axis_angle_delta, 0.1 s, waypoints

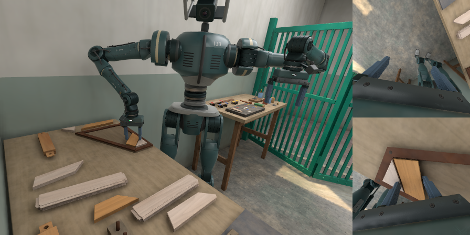R 191 -308 36, 0 7 -100, 4 -100 -7, 60. L 304 329 335, 0 0 -100, 0 -100 0, 110. Base. Camera 1032 -48 487, -94 -5 -35, -8 99 9

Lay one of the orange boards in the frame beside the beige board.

right position: -0.1 -0.1 0.0; rotation: 1.00 0.05 -0.05 0.5; gripper: 6.0
left position: -0.1 -0.1 0.0
base: 0.0 0.0 0.0
